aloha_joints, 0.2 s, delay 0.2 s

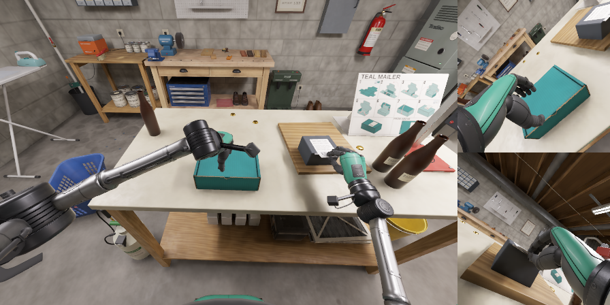R joints -6 11 21 97 113 -20 -99, 539 -381 999, 87 1 -50, 50 1 87, 0, tips 15 43 123, 21 54 125, 5 55 125, -12 53 121, -27 51 109. L joints 54 32 -64 116 25 -82 56, 474 11 1053, 14 -2 -99, -96 23 -14, 58, tips 15 -11 124, 21 -83 125, 4 -83 126, -12 -84 122, -27 -84 111. Torso joints 375. Base. Head 0 42. Camera 92 0 1439, 73 0 -68, 0 -100 0
[0.944, 0.553, -1.122, 2.027, 0.430, -1.431, 0.986, 0.60, 0.015, -0.011, 0.124, 0.021, -0.083, 0.125, 0.004, -0.083, 0.126, -0.012, -0.084, 0.122, -0.027, -0.084, 0.111, -0.099, 0.184, 0.365, 1.684, 1.966, -0.352, -1.726, 0.00, 0.015, 0.043, 0.123, 0.021, 0.054, 0.125, 0.005, 0.055, 0.125, -0.012, 0.053, 0.121, -0.027, 0.051, 0.109, 0.375, 0.000, 0.000, 0.000, -0.002, 0.733]

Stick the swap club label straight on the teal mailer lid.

[0.964, 0.646, -1.081, 1.983, 0.620, -1.276, 0.749, 0.48, 0.015, -0.016, 0.124, 0.021, -0.077, 0.125, 0.004, -0.076, 0.126, -0.012, -0.077, 0.122, -0.027, -0.080, 0.109, -0.122, 0.293, 0.301, 1.743, 1.914, -0.244, -1.565, 0.00, 0.019, 0.072, 0.108, 0.019, 0.034, 0.116, 0.005, 0.044, 0.119, -0.011, 0.048, 0.119, -0.027, 0.051, 0.109, 0.375, 0.000, 0.000, 0.000, -0.003, 0.733]
